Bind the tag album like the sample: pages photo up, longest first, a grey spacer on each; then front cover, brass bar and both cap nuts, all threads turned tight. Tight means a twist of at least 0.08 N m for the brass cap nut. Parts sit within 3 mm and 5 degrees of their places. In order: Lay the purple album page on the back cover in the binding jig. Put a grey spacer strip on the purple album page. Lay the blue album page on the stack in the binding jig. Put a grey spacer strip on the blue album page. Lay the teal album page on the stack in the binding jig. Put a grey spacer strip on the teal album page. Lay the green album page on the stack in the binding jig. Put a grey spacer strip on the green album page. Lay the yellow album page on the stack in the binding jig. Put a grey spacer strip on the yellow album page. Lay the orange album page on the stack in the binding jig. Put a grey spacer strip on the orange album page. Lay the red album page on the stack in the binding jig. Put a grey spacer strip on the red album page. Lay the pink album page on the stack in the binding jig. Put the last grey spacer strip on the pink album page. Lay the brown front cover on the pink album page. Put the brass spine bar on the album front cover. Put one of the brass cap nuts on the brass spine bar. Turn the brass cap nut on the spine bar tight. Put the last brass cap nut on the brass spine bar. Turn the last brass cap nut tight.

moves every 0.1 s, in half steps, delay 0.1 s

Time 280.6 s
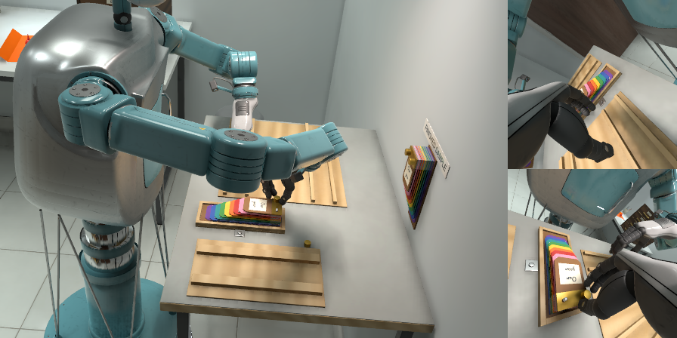C534 R528685500500600501426500567021t515529624i524565625m506565625e502619437 L507679534520598499505500600065t515493624i521414625m504414625e494657624

R501502498498394499500 L479510409499500486500
R501500498497394498500e517492582 L481512414498500487500
R499500497497392498500 L480518423498500492500
R502500497497392498500e504482556 L485526443
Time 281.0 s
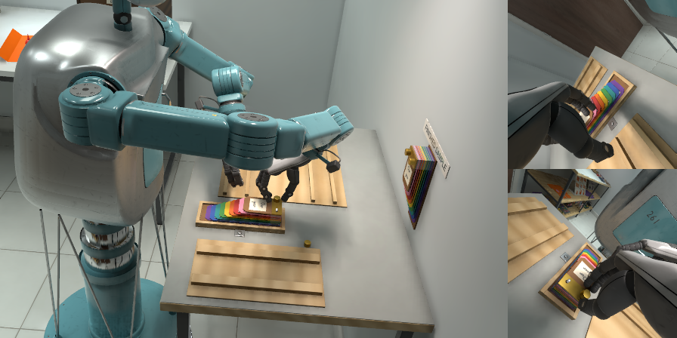C534 R528685501500600501400500495021t515529624i524565625m506565625e507619456 L503682514529596499505500600065t515493624i521414625m504414625e499663604

R501500498498392499500 L492536470
R501498498498412499500 L498536492
R500498500498456499500 L500524500
R500498500 L502510501
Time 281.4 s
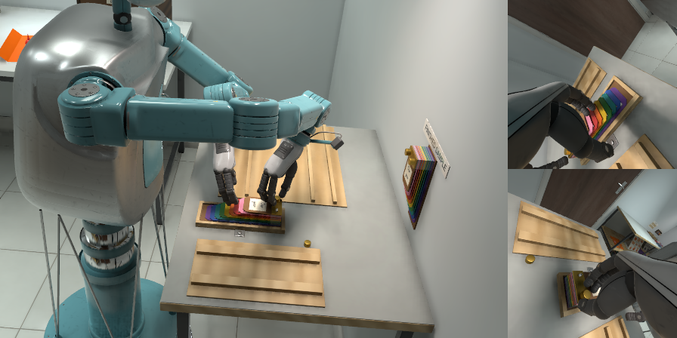C534 R528685500500600500431500428021t515529624i524565625m506565625e508616464 L501688507531595499505500600065t515493624i521414625m504414625e498667598

hold
R502500501500500500500
R502500501 Lm500498500
hold
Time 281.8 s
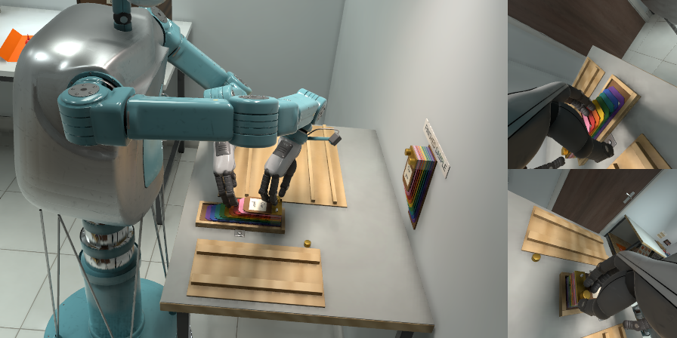C534 R528685500500600500435500424021t515529624i524565625m506565625e508616465 L501689506531595498505501600065t515493624i521414625m504414625e497667598

Rt500504500i500495500m500495500 L500504500
Lm501498501
Rt500504500i500495500m500495500
Rt500504500i500494500m500495500
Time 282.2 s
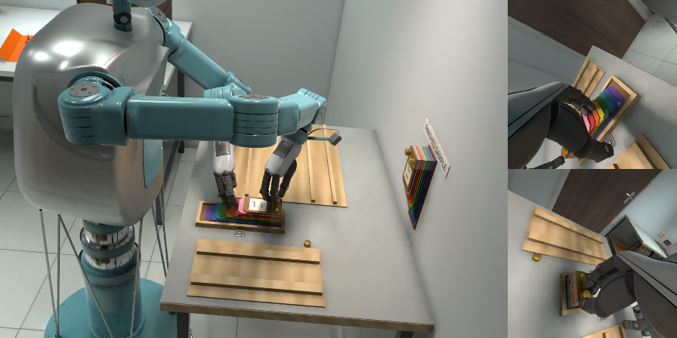C534 R528685500500600499435500424014t515532624i524561625m506561625e508616465 L501689506531595498505501600065t515493624i521414625m504414625e497667598

Rt500504500i500495500m500495500
Rt500499500i500494500m500495500
Rt500506498i499496498m500498498
Rt502521492i497490495m499492495 Lm500497501
Rt504534485i496485493m499486492
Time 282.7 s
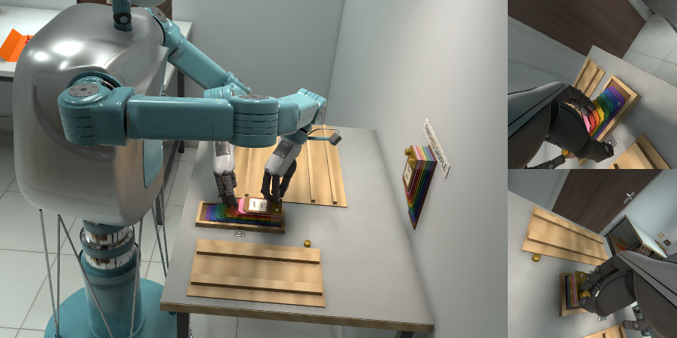C534 R528685500500600499434500424009t515533624i524556626m506557625e508616465 L501689506531595498505501600065t515493624i521414625m504414625e497667598

Rt505537482i496482492m499484491
hold
Rm498483491
R499500497
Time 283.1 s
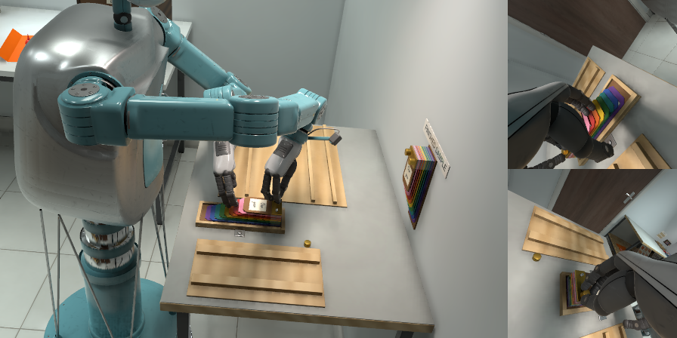C534 R528685500500600500435500424005t515536624i526555625m507557625e508616465 L501689506531595497505501600065t515493624i521414625m504414625e497667598

Rt506534483m497482490
L502504501m501497501
R501504498
R501512498
R501516498500520500500m495481488e500506500
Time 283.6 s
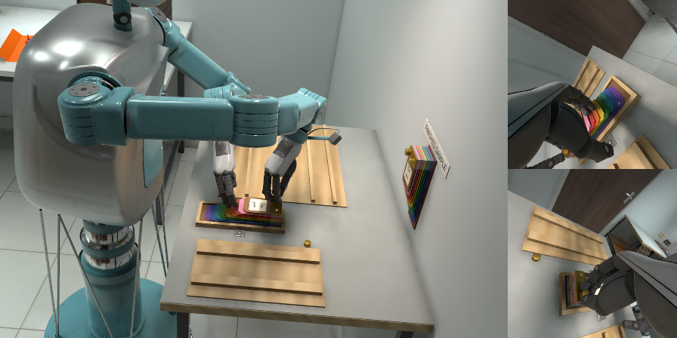C534 R528685500500600500434500425005t515536624i526555625m509557626e508616465 L501689506531595497505501600065t515493624i521414625m504413625e497667598

R501514498501564498500e502514489
R500512500501598498500t508535482e499520469
R499510502502610501500e497522454
R500508500500612500500e492516438 Lm500497501
